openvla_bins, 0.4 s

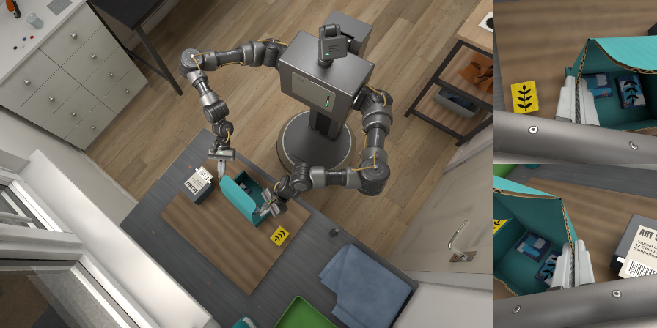R -110 48 1377, -5 96 27, -99 -8 12, 3. L 67 200 1293, -45 56 70, -45 -81 37, 2. Base. Camera 1478, -14 -31 -94

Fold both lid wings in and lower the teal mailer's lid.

119 141 126 130 140 154 7 120 122 132 125 113 84 7 128 128 128
